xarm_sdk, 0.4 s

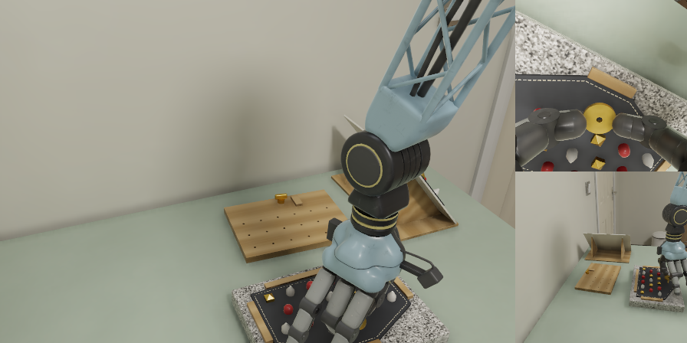R 549 -142 65, -1 6 -100, -20 98 6, 23, tips 0 -26 158, 30 111 167, 0 21 160, -30 110 168. Camera 204 274 640, 71 -49 -52, -57 -82 0
arm.set_servo_cartesian([549.1, -141.5, 64.7, 176.7, 0.3, -168.5])
arm.set_gripper_position(130)
arm.move_thumb(0.0, -25.9, 158.3)
arm.move_index(30.3, 111.5, 167.3)
arm.move_middle(0.0, 20.7, 160.4)
arm.move_ring(-30.3, 110.4, 167.5)

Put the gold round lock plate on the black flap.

arm.set_servo_cartesian([549.4, -141.3, 54.1, 176.7, 0.3, -168.6])
arm.set_gripper_position(47)
arm.move_thumb(0.0, -23.4, 157.4)
arm.move_index(30.3, 111.1, 167.6)
arm.move_middle(0.0, 16.2, 159.0)
arm.move_ring(-30.3, 111.1, 167.1)
